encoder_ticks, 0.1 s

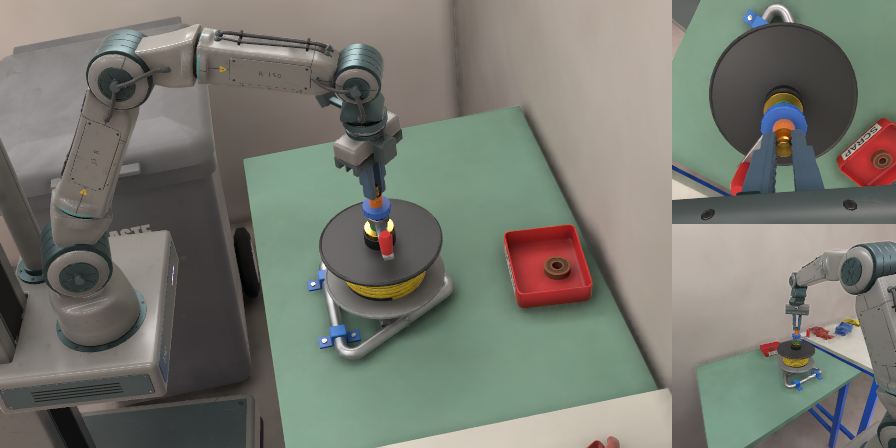R joints -13 22 -22 81 8 79 35, 579 -23 268, 1 0 -100, 69 72 1, 12. Torso joints 387. Camera 591 -1305 1379, -5 73 -68, 99 -5 -12
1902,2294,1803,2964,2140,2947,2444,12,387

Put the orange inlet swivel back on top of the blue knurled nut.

1904,2303,1805,2984,2144,2927,2441,0,386
